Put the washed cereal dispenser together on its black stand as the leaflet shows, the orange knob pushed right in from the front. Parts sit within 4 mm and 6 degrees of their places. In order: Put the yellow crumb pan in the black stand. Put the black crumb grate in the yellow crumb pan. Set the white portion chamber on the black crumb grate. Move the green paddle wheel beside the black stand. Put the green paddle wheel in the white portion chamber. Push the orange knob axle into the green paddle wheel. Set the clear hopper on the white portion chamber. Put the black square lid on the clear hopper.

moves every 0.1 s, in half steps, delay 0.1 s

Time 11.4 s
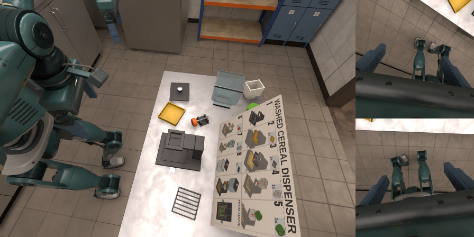C559 R448593307500600499511499401110e437551234 L449595400501600500510500401110e384537439

hold
B500500495
B500501482
B500502466
B500503451
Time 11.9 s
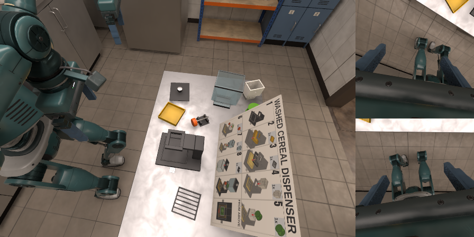C559 R447593302499600499505499400110e432551231 L453595396501600500505500400110e390537438

B501504440
B501504434
B501504435
B500503440
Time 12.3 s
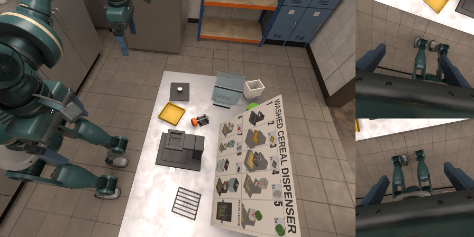C559 R442593290499600499488499401110e418551223 L463595382501600500488500401110e406537434

B500503449
B500502464
B500501481
hold
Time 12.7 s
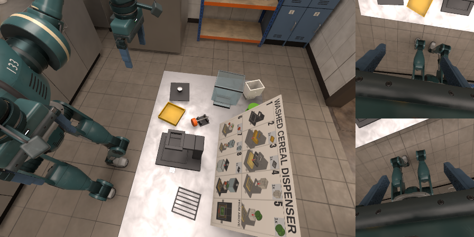C559 R436593280499600500475499403110e400551216 L470594368501600500474500403110e423537426

hold
hold
hold
hold
R517516495498500494460 L502514516499502496500
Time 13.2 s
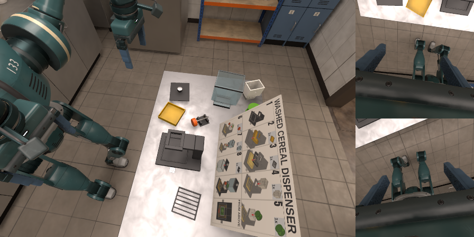C559 R436593280499600499475499403110e400551217 L470595368501600500475500403110e423537427

R538536491496502489460 L504530537494502491500
R560558489494502481460 L507548560492504486500
R578572484492502475460 L508560574491506482500
R581578481491502473460e519526499 L507566577490508480500
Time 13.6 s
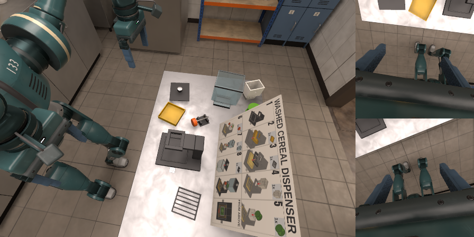C559 R443601279507600497474499404091e402554216 L471601375507600496473499404110e419544436

R579576483491502473460e520524501 L506564575493506481500
R568564486493502477460e521524504 L506556562493506483500
R553548487494502481461 L505544545495504487500
R543538489496502484500 L506536530497504488500e510676513
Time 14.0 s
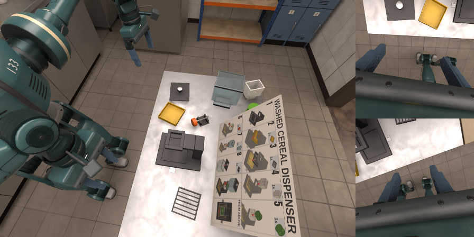C559 R461618275527596490472498404050e407561217 L472615392522597488467495406110e412582455

R539538491497500486500 L507534527497504488500e514674488
R549546489495500483500 L509544527496504489500e494646479
R567564484493502477500 L514560520493504483500e466616479
R583578482493504473500 L519574505493506477500e451602479
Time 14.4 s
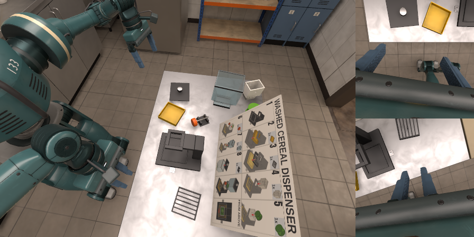C559 R472628272538591486471498404025e412566218 L474624397531594483463495407110e411615451

R589584480493504471500 L524580480492506475500
R591584479492502469500 L530578451492506475500
R589582480492502469500 L532572429492506475500
R582580480493502471500 L531570416492506475500
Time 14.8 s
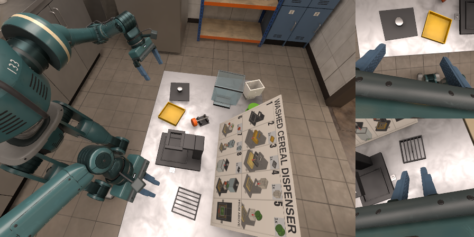C559 R488644269554582481469499405025e417575221 L479639393544586476459496409110e404628448

R572574482494502474500 L532568412491506478500
R561566484494500481500 L531566415492506480500e503558454
R543556489497500488500 L529562426494504481500
R527542493500500494500 L525556443496502484500
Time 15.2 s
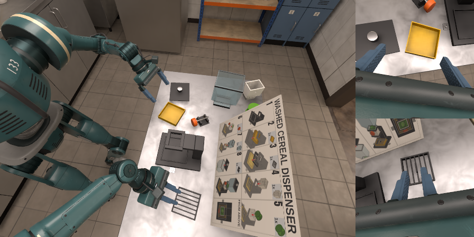C559 R504660265568570477468500405025e424588226 L487655374557576469454499411110e404639440

R511522496 L519552462496502491500
R504504499499500498500 L513540480
L506520493499500498500
L502506499
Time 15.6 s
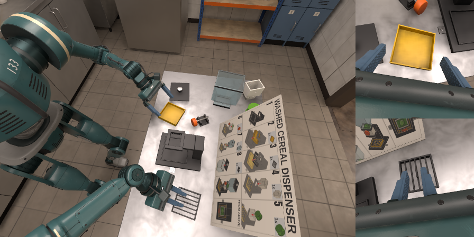C559 R508666264570568476468500405025e425593228 L491666365562571467452501412110e403647432

hold
hold
L511518496
L518534491
